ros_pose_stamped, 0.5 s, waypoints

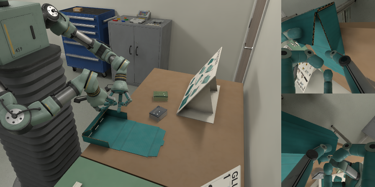R 434 62 79, -5 44 -89, -5 89 45, 11, tips 0 1 146, 17 9 108, -17 10 109. L 498 102 58, 22 -63 -74, -24 70 -67, 9, tips 0 0 147, 16 -10 108, -16 -10 108. Base. Camera 926 -646 688, -32 79 -53, 92 38 1
right_pose: {position: {x: 0.4341, y: 0.0619, z: 0.0787}, orientation: {x: 0.031, y: -0.973, z: -0.228, w: 0.020}}
right_gripper: {position: 0.0108}
right_thumb: {thumb_x: 0.0000, thumb_y: 0.0014, thumb_z: 0.1464}
right_index: {index_x: 0.0168, index_y: 0.0094, index_z: 0.1082}
right_middle: {middle_x: -0.0170, middle_y: 0.0096, middle_z: 0.1085}
left_pose: {position: {x: 0.4983, y: 0.1023, z: 0.0578}, orientation: {x: -0.156, y: 0.920, z: -0.354, w: 0.061}}
left_gripper: {position: 0.0094}
left_thumb: {thumb_x: 0.0000, thumb_y: 0.0000, thumb_z: 0.1467}
left_index: {index_x: 0.0164, index_y: -0.0096, index_z: 0.1083}
left_middle: {middle_x: -0.0165, middle_y: -0.0096, middle_z: 0.1081}
base: {forward: 0.0000, left: 0.0000, turn_left: 0.000}

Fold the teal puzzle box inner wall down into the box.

right_pose: {position: {x: 0.4487, y: 0.0611, z: 0.0814}, orientation: {x: 0.027, y: -0.973, z: -0.227, w: 0.012}}
right_gripper: {position: 0.0147}
right_thumb: {thumb_x: 0.0000, thumb_y: -0.0076, thumb_z: 0.1504}
right_index: {index_x: 0.0169, index_y: 0.0094, index_z: 0.1088}
right_middle: {middle_x: -0.0169, middle_y: 0.0095, middle_z: 0.1086}
left_pose: {position: {x: 0.4973, y: 0.1035, z: 0.0482}, orientation: {x: -0.156, y: 0.922, z: -0.350, w: 0.058}}
left_gripper: {position: 0.0225}
left_thumb: {thumb_x: 0.0000, thumb_y: 0.0199, thumb_z: 0.1537}
left_index: {index_x: 0.0165, index_y: -0.0097, index_z: 0.1086}
left_middle: {middle_x: -0.0165, middle_y: -0.0098, middle_z: 0.1087}
